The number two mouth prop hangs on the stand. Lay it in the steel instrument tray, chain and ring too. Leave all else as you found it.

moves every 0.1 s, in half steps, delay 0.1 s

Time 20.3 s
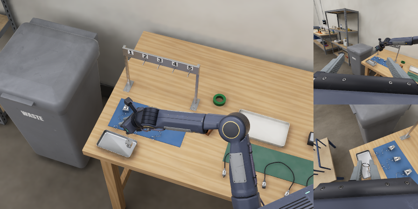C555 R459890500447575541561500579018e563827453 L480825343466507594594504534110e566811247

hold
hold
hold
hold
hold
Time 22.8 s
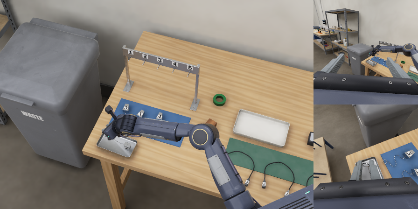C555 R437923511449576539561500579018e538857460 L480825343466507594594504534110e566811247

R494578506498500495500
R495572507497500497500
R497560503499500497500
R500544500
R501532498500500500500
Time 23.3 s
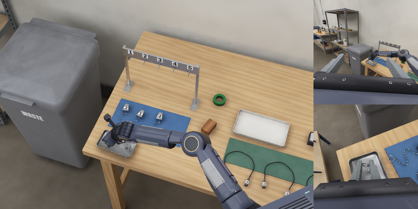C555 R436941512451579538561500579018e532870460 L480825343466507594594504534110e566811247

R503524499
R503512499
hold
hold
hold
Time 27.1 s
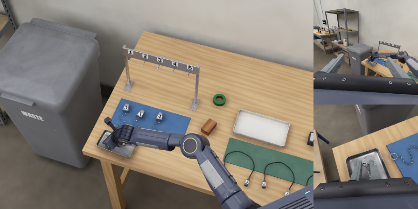C555 R436945512452579538561500579028e532872460 L480825343466507594594504534110e566811247

hold
R503486499
R501470498
R506452496
R512436489
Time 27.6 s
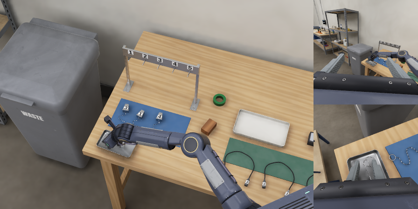C555 R436939512452579538561500579031e533869461 L479825343466507594594504534110e566811247

R526428480
R544428467
R554438460e552414497
R555444458e548418489
R545454463
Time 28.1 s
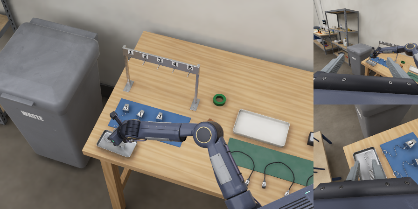C555 R447922504451579538561500579031e546847460 L480825343466507594594504534110e566811247

R533468473
R520482486
R508492494
hold
hold
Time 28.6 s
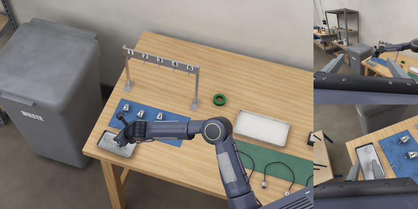C555 R451917500452579538561500579031e550841459 L480825343466507594594504534110e566811247

hold
hold
R503498499
hold
hold
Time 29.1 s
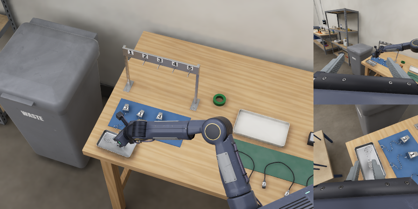C555 R452917500452579538561500579031e550841459 L480825343466507594594504534110e566811247

hold
hold
hold
hold
hold
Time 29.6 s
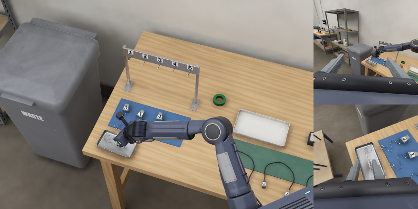C555 R452917500452579538561500579031e550841459 L480825343466507594594504534110e566811247

done
